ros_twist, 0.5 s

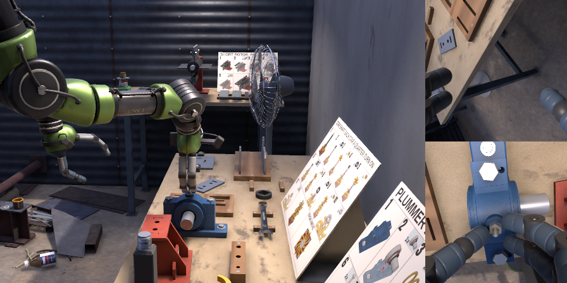R 512 40 933, 0 -2 -100, -33 -94 2, 12, tips 0 -15 146, 12 14 147, -12 14 147. L 282 244 939, 70 14 -70, -68 -19 -71, 80, tips 0 50 145, 12 -48 146, -12 -48 146. Base. Camera 287 -1050 1350, 24 93 -27, 97 -25 0

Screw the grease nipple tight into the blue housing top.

right_twist: {linear: {x: -0.002, y: 0.001, z: 0.000}, angular: {x: 0.00, y: 0.02, z: 1.28}}
right_gripper: {position: 0.012}
right_thumb: {thumb_x: 0.000, thumb_y: 0.000, thumb_z: 0.000}
right_index: {index_x: 0.000, index_y: 0.000, index_z: 0.000}
right_middle: {middle_x: 0.000, middle_y: 0.000, middle_z: 0.000}
left_twist: {linear: {x: 0.000, y: 0.000, z: 0.000}, angular: {x: 0.00, y: 0.00, z: 0.00}}
left_gripper: {position: 0.080}
left_thumb: {thumb_x: 0.000, thumb_y: 0.000, thumb_z: 0.000}
left_index: {index_x: 0.000, index_y: 0.000, index_z: 0.000}
left_middle: {middle_x: 0.000, middle_y: 0.000, middle_z: 0.000}
cmd_vel: {linear: {x: 0.000, y: 0.000}, angular: {z: 0.000}}
